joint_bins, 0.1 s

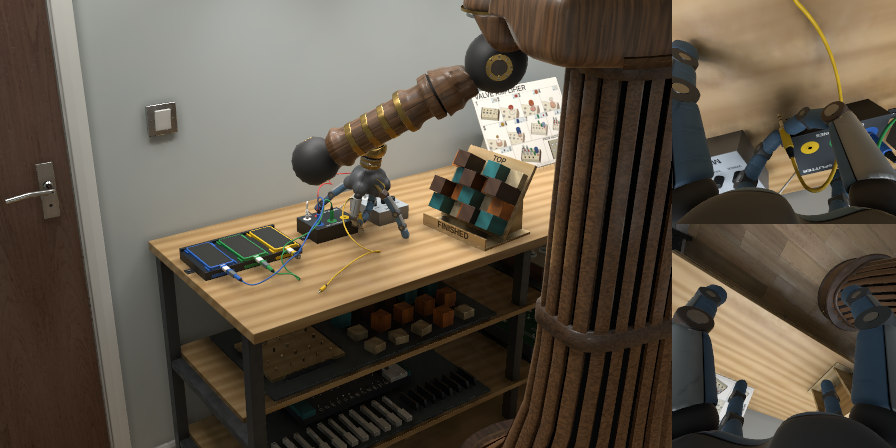R joints 100 82 -89 134 85 -96 -57, 411 -497 283, 0 0 -100, 0 100 0, 195, tips 0 -110 179, 109 0 179, 0 109 179, -109 0 179. L joints 64 60 -104 107 48 -87 3, 615 307 29, 10 11 -99, -69 72 0, 8, tips 0 14 162, 136 0 165, 1 -14 163, -136 0 166. Torso joints 412. Base. Camera -1331 1165 938, 85 -34 -39, -38 -93 -1

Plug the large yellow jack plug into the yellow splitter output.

128 128 128 128 128 128 128 255 128 128 128 128 128 128 128 128 128 128 128 128 128 128 128 128 128 128 128 6 128 128 128 128 128 128 128 128 128 128 128 128 128 128 128 128
